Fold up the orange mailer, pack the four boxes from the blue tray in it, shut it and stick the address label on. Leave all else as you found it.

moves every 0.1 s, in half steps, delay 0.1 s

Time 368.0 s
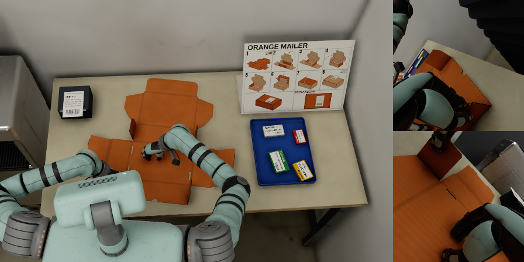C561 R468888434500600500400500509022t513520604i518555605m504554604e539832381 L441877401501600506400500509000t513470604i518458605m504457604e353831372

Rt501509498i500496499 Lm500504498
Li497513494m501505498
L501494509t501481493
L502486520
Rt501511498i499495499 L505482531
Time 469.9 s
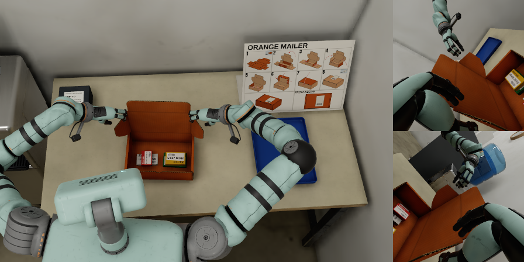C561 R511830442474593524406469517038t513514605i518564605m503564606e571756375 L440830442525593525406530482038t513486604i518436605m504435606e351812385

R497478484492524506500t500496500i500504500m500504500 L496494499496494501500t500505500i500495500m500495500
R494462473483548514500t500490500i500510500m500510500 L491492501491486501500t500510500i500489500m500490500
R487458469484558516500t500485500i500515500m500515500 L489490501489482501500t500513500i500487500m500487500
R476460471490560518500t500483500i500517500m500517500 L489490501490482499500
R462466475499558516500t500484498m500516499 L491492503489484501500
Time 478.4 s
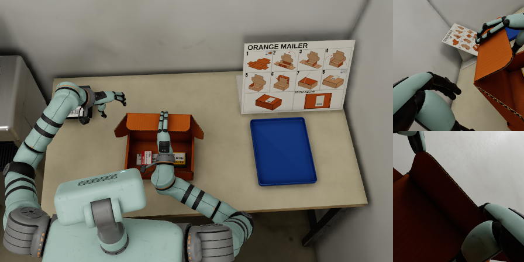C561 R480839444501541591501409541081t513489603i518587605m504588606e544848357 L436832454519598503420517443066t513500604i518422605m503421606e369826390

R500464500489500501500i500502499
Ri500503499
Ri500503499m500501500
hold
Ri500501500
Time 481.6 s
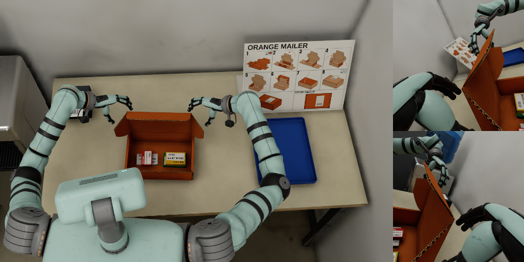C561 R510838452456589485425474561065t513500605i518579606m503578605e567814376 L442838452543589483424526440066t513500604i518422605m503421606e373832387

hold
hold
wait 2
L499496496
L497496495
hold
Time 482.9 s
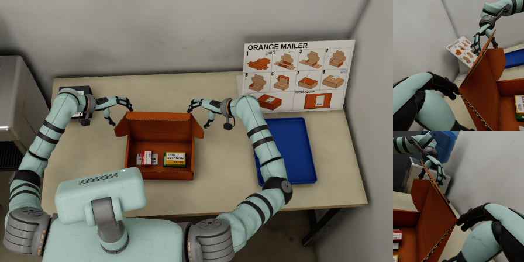C561 R509838450453588487430473566065t513500605i518579606m503578605e569815372 L443838450546587485428527435066t513500604i518422605m503421606e372834384

R486504483493532515500 L511502485494468486500e512538462
R485504487496530513500 L515504486494468486500e515536465
R480502490499526510500 L519502487497474489500e520530471
R476502490501520509500 L520502490501480492500
R473504485505508506500 L524506484506492494500
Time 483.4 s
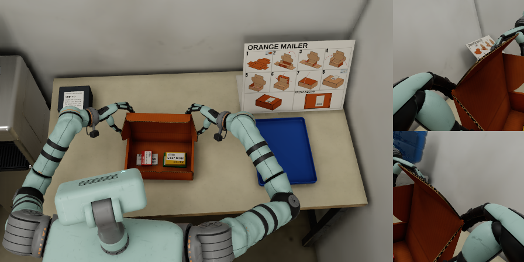C561 R505839446441581498455470584066t512500604i518579606m503578605e574819363 L447839446559581496453530417066t512500604i518422605m504421606e374844374

R473508479511496506500 L524510478510504495500
R481510473515492505500 L515512473514508496500
R491514470519490506500 L508514469519510493500
R494518465523486507500 L503518463524514491500
R496522461526482510500 L501520463526518490500
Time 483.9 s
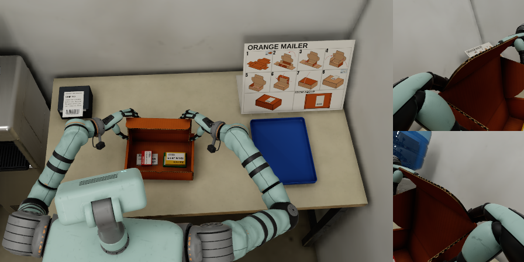C561 R500842441437577505455458579066t512500604i518579606m503578605e573826357 L452842441563577503454541422066t512500604i518421605m504421606e377849366

R498526461528480511500t501501500 L499524462528520490500
R499530464529478509500 L497530463528522490500e499516458
R502532467529476509500t501501500 L494532465526524490500
R506534468529472509500i500498500 L491534468526528490500
R509534471527470507500 L488536473527530494500t501499501
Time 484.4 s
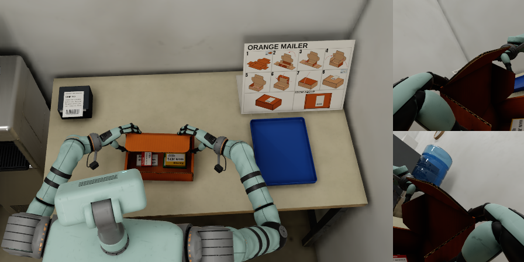C561 R500849431429569512447436556067t513499604i518580605m503578605e565840346 L452849431572569510446564445068t513501604i518419605m504421606e376854354

R510532476524470503500 L486534477524530497500t501498501i500504501
R507520485516480501500t500502501 L490518486515520499500
Rt500501500 L495504494t500497500m500501499
Lt499494500i500505500m500502499
Rt499499500i501497500 Lm500502500
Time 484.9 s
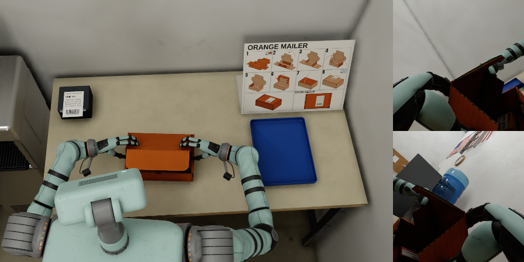C561 R502856426424565509441426532066t513501605i517579605m503578605e560844346 L449856427576565506440573468065t514499605i518420606m504422605e375854352

Lt499503500i500501500m500499501
Lt500505499m500498500
hold
hold
R499498497
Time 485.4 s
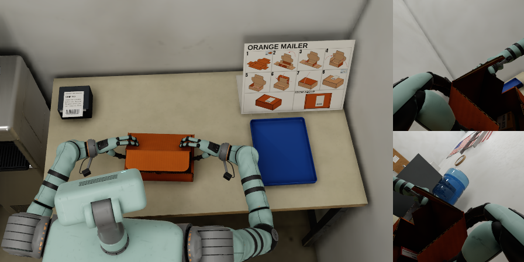C561 R501856426424565509441426532066t512499605i518578605m503578605e560844346 L449856427575565506439573468066t513500604i517420605m504421605e375854352

Ri499499501 Lt500499500i501502500
Lt500499500
hold
R503492503t500504500i500501500m500494500
R510482509t500510500m500489500
R512470510498500480500t500511500i500502500m500495500
R510460503493498449500t500503500m500495500
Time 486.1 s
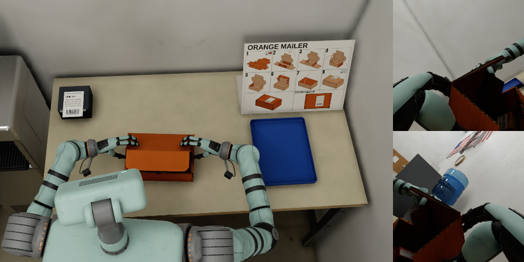C561 R503855427424565509441426532060t513503605i517579606m503573605e561843347 L449856427575565506439573468066t513500604i518421605m504421605e375854352

R503454499489498427500t500503500i500501500
R496456499487502420500t500500499m500499500 Li500502500
R488462498487510422500t500506499i500496500m500498499e534394572
R476468497483522427500t500502500i500497500m500499500e506408580
R460474494483540442500i500492499e485426579
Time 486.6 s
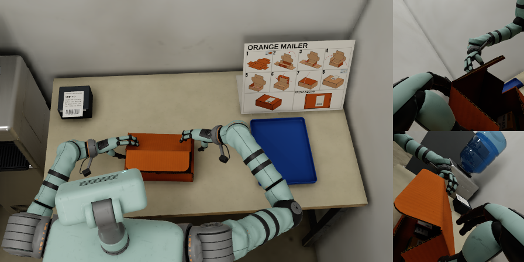C561 R504846428477597501410479539051t513510604i517579606m503568605e576818361 L449856427575565506439573468066t513500604i518421605m504421605e375854352

R442482490489558461500i500490499e469454570 Li499502501
R433490481497570482500t500506499i500499500m500498499e462484553
R431494472506574502500t500499500i500499500m501500500e464510535
R435496460517574514500t500499500i500497500m500501500e464534520
R441496448527572519500
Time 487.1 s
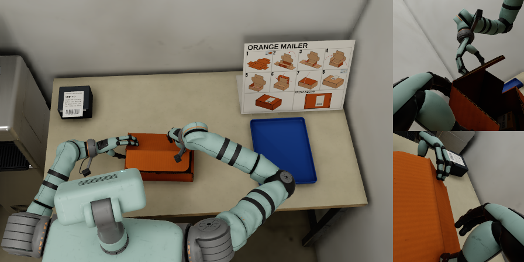C561 R490843424506600495443508582043t513514604i517572605m503567605e568808377 L449856427575565506439573468066t513500604i517421606m504421605e375854352

R458498455526556519500t500499500 L494490505i501502500
R480508477512526510500 L484476516
R496516492505506504500 L487470534501504515500
R501512498508500502500 L501474551505508537500i500499500
R501506498512500502500 L512478561507510551500
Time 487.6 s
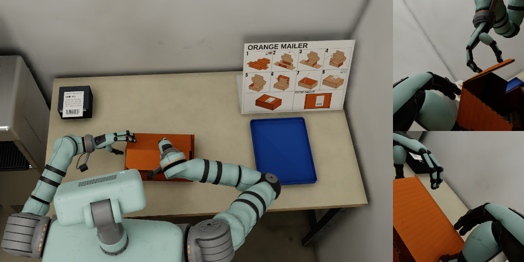C561 R481844417495599511478488597044t512511604i517568605m503568605e561819378 L447852431572569506436570470065t513500604i518423606m504421605e373851358

R501504496516500503500 L518478562508510555500
R501504496520498504500t501500500 L527486559509510557500e521430605
R502506494522498505500 L544500558510512556500
R504508495522498505500t501501500 L561516553510512549500
R503508497523498505500 L575530543510512541500
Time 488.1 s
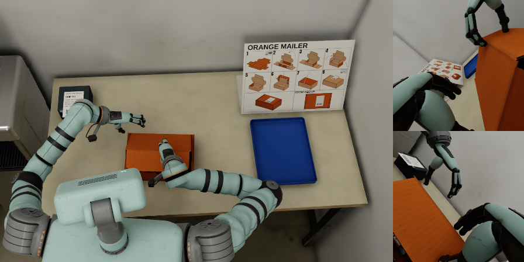C561 R481846417492596527479472594045t512511604i517568605m503568605e563823373 L453851448531595506407531482066t513500604i518422606m504421605e376833387

R503508499523498505500 L580542534511512533500
R501508498525496506500 L579550527510510528500
R500508500525496506500 L567562515507508523500
R501510503523496505500 L544578495505504512500
R500512506518496504500 L523570482503500503500
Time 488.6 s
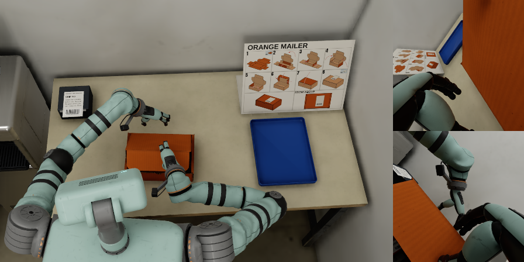C561 R481847417486587548479450584045t513511604i517568605m503568605e566827366 L471864458501599511400501493066t513500604i518422606m504421605e401823399

R499512510510498501500e505494497 L507540477502500501500
R498512514501500498500t499501501 L502516482
R498512518489502496500
R498512518482502496500
R498512518480502496500 Lt502500501
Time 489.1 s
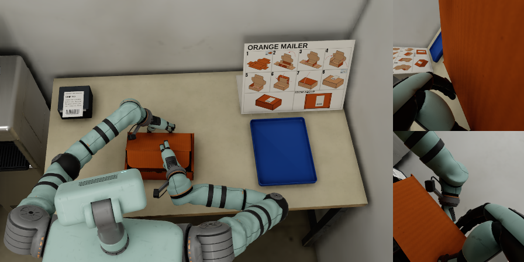C561 R481850420485584551478446582045t513510605i517568605m503568605e567826366 L474874455499599512400499494066t511500604i516422605m504421605e404827396

R501516511 Lt503500501i502500500
R500518500502500501500t500503499i500497500m500499500 Lt503500501
R501522490516498503500t500506499i500495500m500498500 Lt504500500
R502524482528496505500e508520467
R502524480532496506500e510520463 Lt504499500
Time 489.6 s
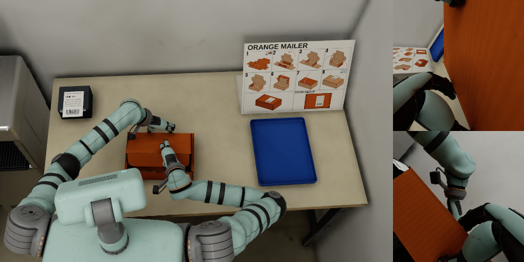C561 R481855422486587548478450584044t513510605i517567605m503567605e566828365 L474875455499599512400499493067t511501605i517421605m504421605e404827396

R500524479529494507500e507520464 Li502500499
R500522481529492507500e506516468 Lt504499500
R500520481527492507500t499502500i500497500 Li502499500
R499514483522494505500t499501500i500498500
Rt499500500m500501500
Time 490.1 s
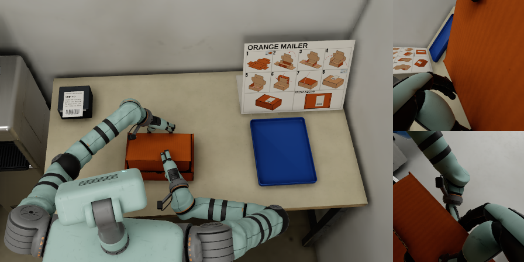C561 R481861417478569568478428566042t513512604i517567605m503566605e568832356 L474875455498599512400499494066t513500604i518422605m504421605e404827396

Rt500499500i500499500
Li500499500
Rt500499500 Lt502500500i500500501
Li500500501
R502494501483498493500i500499500 Lt501500501i500501500
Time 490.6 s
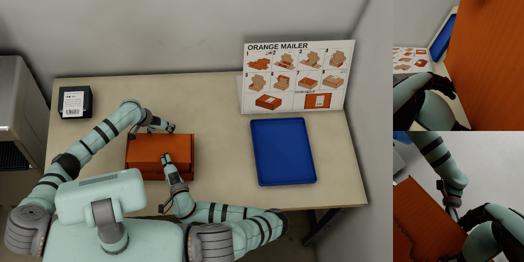C561 R481862416476566571478425563045t513510604i517568606m503567605e568833355 L474875455498599512400499494066t514500604i518420605m504421605e404827396

R503488503459498485500i500501500e511462537
R501488498443498480500t499500500m500501500e506454554
R497494489440498479500t500498500i500502500m500502500e496456558
R499506483453500483500t500497500i500502500m500503500
R499518483473500492500t500496500i500503500m500503500
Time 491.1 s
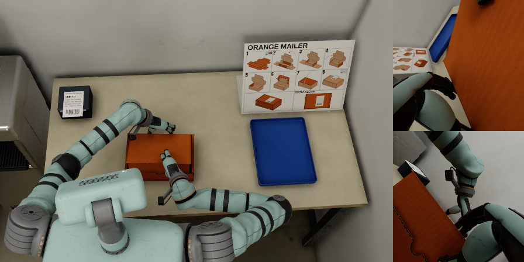C561 R482861415486590541469456585048t513509604i517570606m503569605e569825364 L474875455499599512400499494066t514500605i518421605m504421605e404827396

R499524485485500495500m500502500 Lt499500500
R499524489485500495500m500501500 Lt499500499i499500500
R498522493485500495500 Lt499500499
R497520495489500494500
R499518496493500496500m501498500
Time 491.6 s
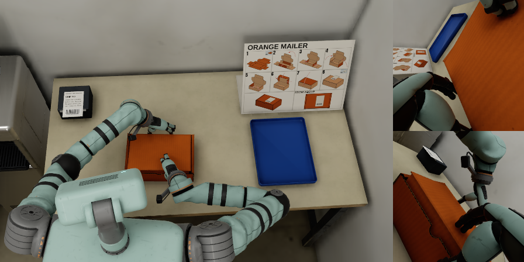C561 R482867412492597524467475591056t513505604i517574605m503574605e567824367 L475875454499599512400500494066t513499605i518421605m504421605e404827396

R499514497i500499500
R499508497m501497500
R499504497m500497500
Rm500496500
hold
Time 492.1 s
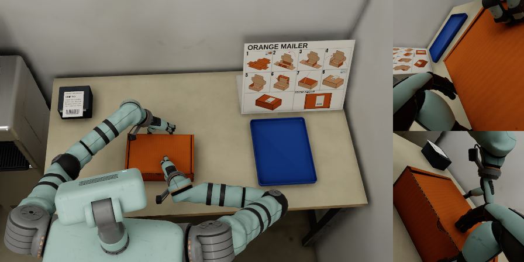C561 R483871412493598521467478592056t513505604i517573605m503574605e566825367 L475875454499599512400500494066t513500604i517421605m504421605e404827396

hold
R510474514496484499500t500504500i500497500m500495500e520450523 L495476509t500495500i500503500m500504500
R524450531494468494500t500505500i500496500e539402535 L490452518t500489500i500509500m500510500
R535456547492454491500t500505500i500496500m500495500e541382530 L483428515t500487500i500512500m500512500
R545474556490444491500t500505500i500495500m500496500e531376527 L470412507503496497500t500489500i500511500m500512500
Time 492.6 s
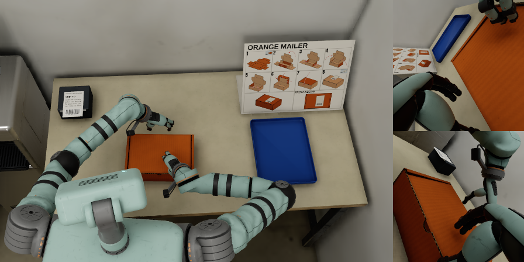C561 R486865416494598517452482586048t513509604i517570605m503569605e570815371 L473868457499599512400500494053t513493604i517427605m504428605e403825397

R548480559490440491500t500503500i500498500m500499500e514370534 L450422499509484490500t500496500i500502500m500501500
R544482558492442493500t500508499i500495499m500498500e484364550 L433444493514472483500t501486498i500508499m500504499
R532480550495454496500t500501500i500499500m500499500e465376552 L437470493514472483500t500498500i500503500m500503500
R525482539497468497500t500506500i500495500m500497500e454398546 L452490493511476485500t500493499i500507499m500504500
R526486536498476493500t500498500i501501500m500499500e465444531 L463498492511478487500t501484496i500513497m500508499
